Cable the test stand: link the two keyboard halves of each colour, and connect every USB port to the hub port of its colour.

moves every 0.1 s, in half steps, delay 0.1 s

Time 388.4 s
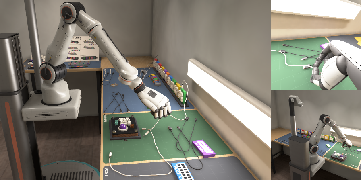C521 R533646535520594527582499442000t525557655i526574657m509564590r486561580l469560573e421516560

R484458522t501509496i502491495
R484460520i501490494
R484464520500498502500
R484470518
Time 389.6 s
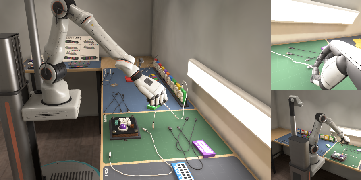C521 R529634542519594528582500443000t525557655i526574658m509564589r486561580l469559572e409511566

hold
hold
Rm500500501
Rr500500501
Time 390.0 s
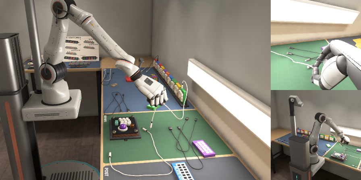C521 R529634542519594528582500443000t525557655i526574658m509564590r486561580l469559573e409511566

hold
hold
hold
hold
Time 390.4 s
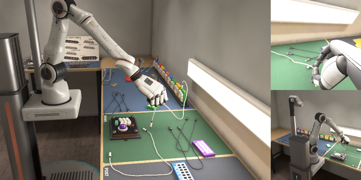C521 R529634542519594528582500443000t525557655i526574658m509564590r486561581l469559573e409511566

hold
hold
hold
hold
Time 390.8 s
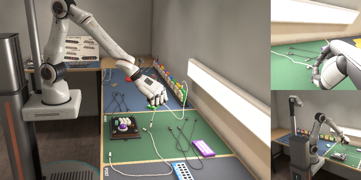C521 R529634542519594528582500443000t525557655i526574658m509564590r486561581l469559573e409511566

hold
hold
hold
hold
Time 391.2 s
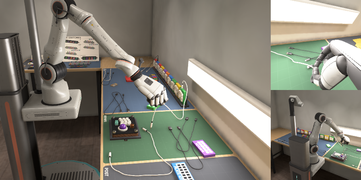C521 R529634542519594528582500443000t525557655i526574658m509564590r486561581l469559573e409511566

hold
hold
R492498517502496498500
R488498534506490497500
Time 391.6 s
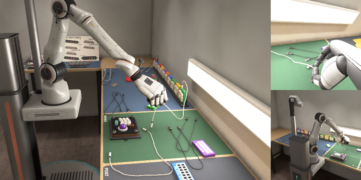C521 R529634542519594528582500443000t525557655i526574658m509564590r486561581l469559573e409511566

R485498542505488495500
R484500548507486495500t500505497i501494496r499500499
R477508561507482495500t500505498i501495497
R479516565509480495500
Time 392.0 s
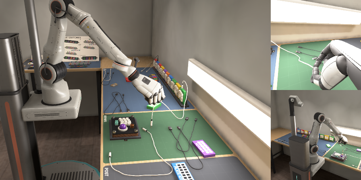C521 R525634553519592534587500451000t525557655i526574657m509564590r486561580l469559573e406510567

R485526560511480495500
R496536551511480495500t500506497i501494496m500500499
R509546539511480495500t501507497i502493496
R524556533512480497500t501508496i502492495l500501499
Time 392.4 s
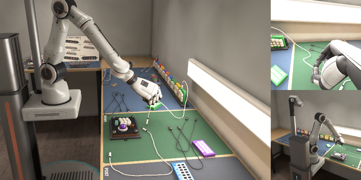C521 R523641566516589543594500465000t525557655i526574658m509564590r485561580l469559573e409511567

R536560528512480497500i502491495r500501499
R542562527510484497500t500509495i501490494
R543560525
R543556527
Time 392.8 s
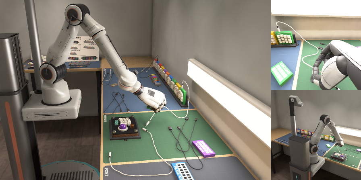C521 R531654573511585551598500478000t525557655i526574658m509563589r485561580l468560572e426519562

R541548525
R533538520
R524528513
R513518509t501507496i502493495m500500501r500499501l501499501
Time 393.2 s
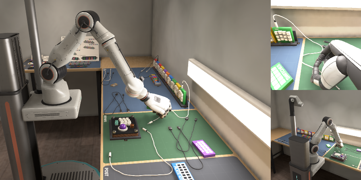C521 R539664578511585551598501478000t525557655i526574657m509563589r485561580l468560572e438527562

Rt500499498i500502497m500497505r500500504l502497504
Rt500490500i499512499m500500508r501495508l501498507
Rt500487501i498515500m500499509r500498507l501498507
hold
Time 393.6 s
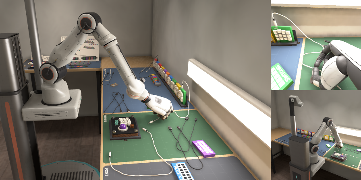C521 R540666579512585551597500478000t525552654i526581656m509562596r486558586l469557578e441529562

Rm500500503r500500503l500500502
Rm499500506r500500503l500500502
Rr500500503l500500502
Rm500500503r500500503l501500502
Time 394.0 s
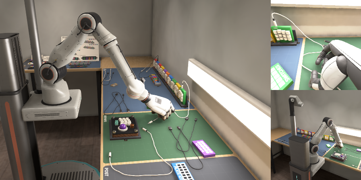C521 R540666579512585551597500478010t525544655i525590657m509561603r486558590l469556582e441529562

Rm500501501l501500502
R500490500r500499502
R500476500l500499501
R493458493t500501500i500498500m500500501
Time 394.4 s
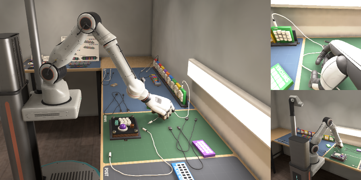C521 R540665579512585551597500477011t525544655i525590657m509562605r486557593l470556584e440528562

R484442484
R484448482
R491474491
hold
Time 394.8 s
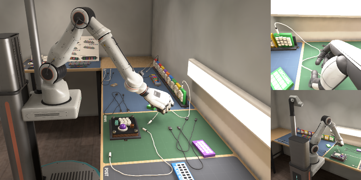C521 R538654576512585551597499477009t525545655i525589657m509562605r486557594l469555584e433523562

hold
hold
hold
R498482498500496500500t499501500
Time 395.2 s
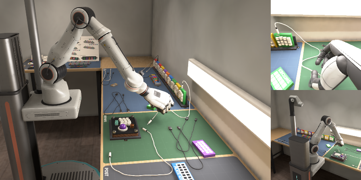C521 R538655576512585551597500477009t525545655i525589657m509562605r486557594l469555584e432523562

R498468496500488498500
R497466494498478496500
R497476494497468494500
R497482494497464494500
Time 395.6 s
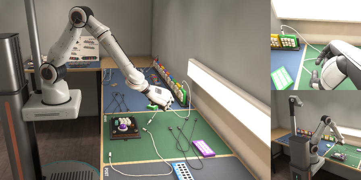C521 R538649575508586551599498489008t524545655i525589657m509562605r486557594l469555584e431522561

R497488492497464494500
R497490492497464494500
R497490492497464494500
R497492492497466494500
